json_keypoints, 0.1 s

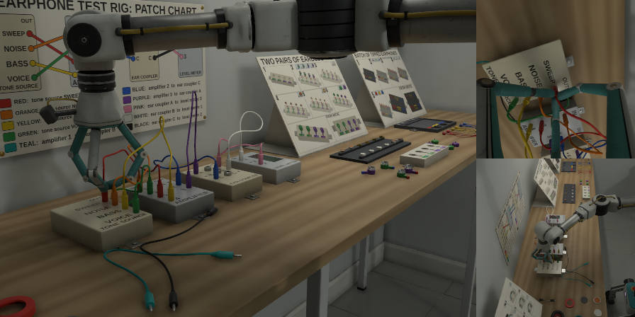R 763 44 33, 6 -5 -100, 67 -74 7, 2, tips 0 -8 164, 3 7 163, -5 4 163. Base. Camera 66 516 318, 62 -75 -25, -77 -64 0
{"arm": {"points": [756.0, 49.6, 153.1, 755.7, 52.1, 32.6, 770.5, 35.9, 34.3], "thumb": [0.0, -8.0, 163.7], "index": [3.0, 7.2, 163.1], "middle": [-5.3, 3.5, 162.9]}, "base": [0.0, 0.0, 0.000]}

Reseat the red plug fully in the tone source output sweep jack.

{"arm": {"points": [755.6, 49.5, 143.9, 753.7, 51.7, 23.4, 768.9, 35.1, 25.0], "thumb": [0.0, 4.1, 158.2], "index": [-9.0, -4.9, 156.2], "middle": [8.7, -5.0, 156.7]}, "base": [0.0, -0.1, 0.000]}
